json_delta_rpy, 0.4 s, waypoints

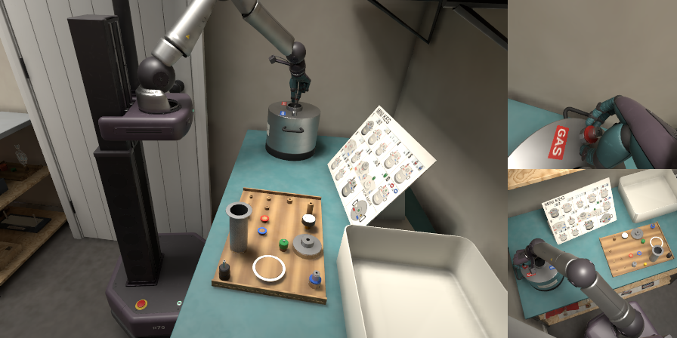R 582 279 990, 0 -2 -100, 48 88 -2, 31, tips 15 22 124, 24 68 125, 7 68 126, -10 41 57, -21 40 52. Base. Camera 285 -992 1394, 9 85 -51, 100 -8 4

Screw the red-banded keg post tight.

{"arm": {"position": {"x": -0.2, "y": 0.6, "z": 0.9}, "rotation": {"roll": 0.7, "pitch": -0.3, "yaw": 52.5}, "grip": 0.25, "thumb": {"thumb_x": 0.1, "thumb_y": 4.6, "thumb_z": 1.0}, "index": {"index_x": 0.0, "index_y": -2.4, "index_z": 0.8}, "middle": {"middle_x": 0.0, "middle_y": -2.8, "middle_z": -0.3}, "ring": {"ring_x": 0.0, "ring_y": -1.0, "ring_z": 8.4}, "little": {"little_x": -0.1, "little_y": -1.0, "little_z": 7.3}}, "base": {"forward": -0.2, "left": 0.1, "turn_left": 0.0}}
